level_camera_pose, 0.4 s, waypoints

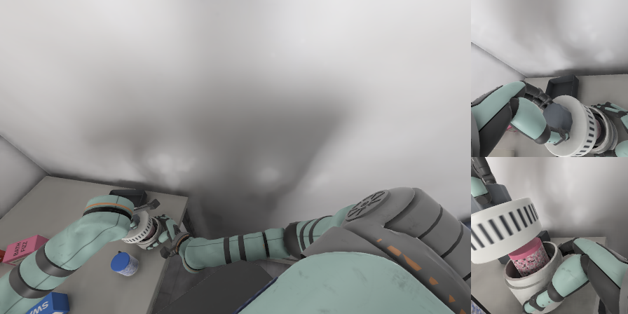R -265 633 217, -90 42 -7, -8 0 100, 81, tips 12 -9 104, 17 86 105, 4 85 106. L -289 505 211, 0 100 0, 74 0 -67, 40, tips 13 -9 105, 18 -61 105, 3 -62 105. Base. Camera 1460, 2 75 67, 100 -2 0
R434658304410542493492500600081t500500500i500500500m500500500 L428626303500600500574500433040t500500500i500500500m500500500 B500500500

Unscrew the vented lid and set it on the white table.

R434658304410542492492500600067t500546500i500476503m500479499 L407624295500600500573500431025t501477497i499514496m500508497 B500500499
